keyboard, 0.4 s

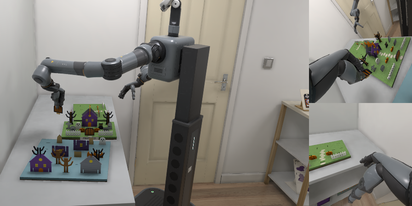R -139 687 2140, -19 85 -50, -86 10 50, 96, tips 17 -13 122, 29 106 123, 6 107 125, -18 107 121. L -466 586 1575, 2 100 4, -32 5 -95, 0, tips 16 -38 123, 24 -52 124, 6 -51 125, -13 -42 57. Base. Camera 764, 3 32 95, 100 -9 0

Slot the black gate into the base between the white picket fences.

L> a14 r14 w92 e12
